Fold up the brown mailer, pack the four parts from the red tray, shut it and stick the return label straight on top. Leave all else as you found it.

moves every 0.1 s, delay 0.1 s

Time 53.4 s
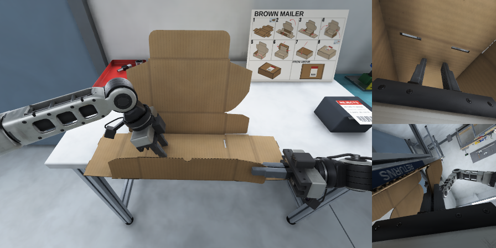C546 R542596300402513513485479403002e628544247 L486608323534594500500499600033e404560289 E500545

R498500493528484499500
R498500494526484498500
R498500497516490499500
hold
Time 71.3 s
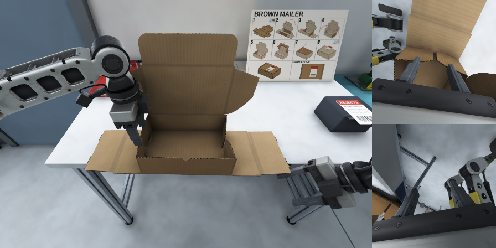C546 R574622298436576515544552427069e630538236 L470591325506600501499499600059e403547293 E500545

hold
L500508503504500501500
L500508504506500501500
L500509504505500500500
hold
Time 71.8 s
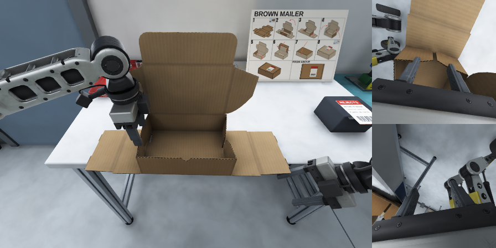C546 R574622298436576515544552427069e630538236 L470591326505600504500496600060e403547293 E500545

hold
R498484502501499500500
R496467503503498499500
R492460506507494497500
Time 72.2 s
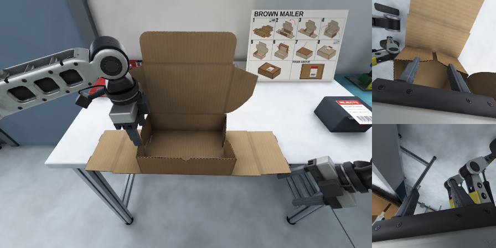C546 R573620298436576515545552427069e630538234 L470591326506600504500496600060e403547293 E500545

R489462509511490496500
R487464514513487494500
R485466518514486491500
R483468522515486488500
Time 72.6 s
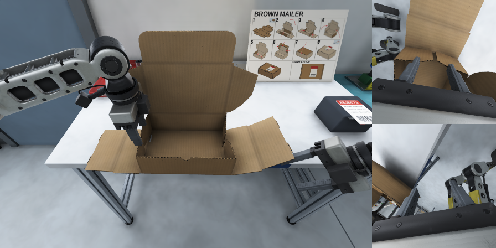C546 R569603301439577518557558442069e631537230 L470591326506600505500495600060e403547293 E500545

R481471523514486486500
R479473524512487484500
R477475524510487482500
R475477524508487480500
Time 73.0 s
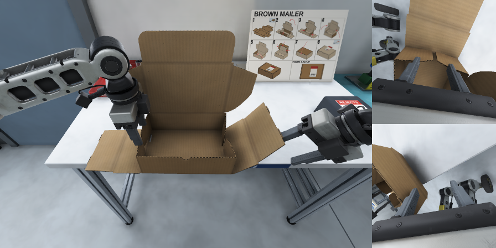C546 R562590310452584523578553467069e630535240 L470591326506600505500495600059e403547293 E500545

R473479524507488479500
R471481523506488479500e473475558
R469484522505489480500e467473556
R469489518503492483500
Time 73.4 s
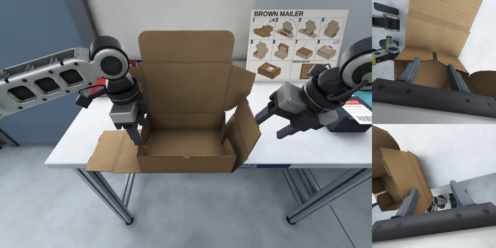C546 R551581320474593525595529488069e622527263 L470591326506600505500495600059e403547293 E500545

R469495514502495487500
R470504510502498489500
R472512508504501491500
R476521505505501493500
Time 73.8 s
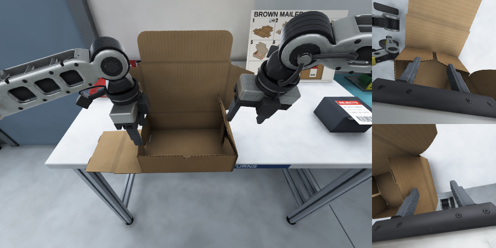C546 R538579326493596527600508497069e607520282 L470591326506600505500495600059e403547293 E500545

R482528504506501496500
R491532503508500498500
R499533502509500499500
R505532502508500500500 L499508501
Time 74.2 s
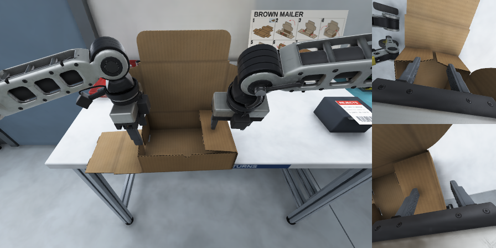C546 R531589328501593537600500496069e598522290 L471591326506600505500495600059e403547293 E500545

R507531501507500500500 L498508502
R506528500e500513501 L498506502
R504524499502500499500e498510502 L498505502
R502515500
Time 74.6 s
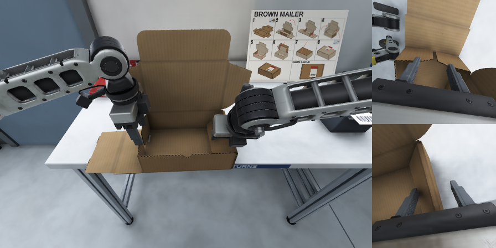C546 R532600328501589546600501496070e599528291 L471591326506600505500495600059e403547293 E500545

hold
hold
R500501501500500500460
R500501501500500500460
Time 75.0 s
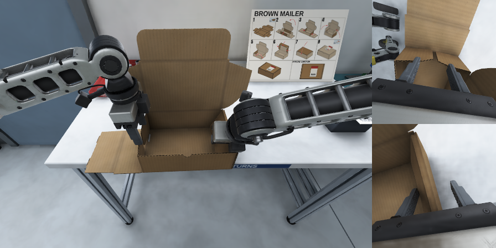C546 R533603328502588547600500496070e599530291 L471591326506600505500495600059e403547292 E500545

R501500501500500500460
R501500500500500500476
hold
hold
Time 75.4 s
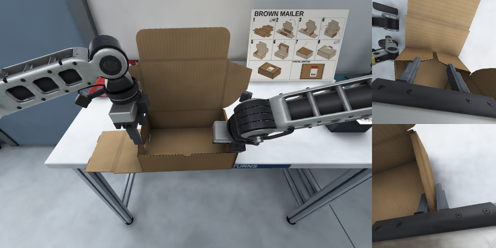C546 R533604328501588547600500497010e599530291 L470591326506600506500494600059e403547292 E500545

hold
R500500501499501500496
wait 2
R500505501
R500509501
R501512501499501499504
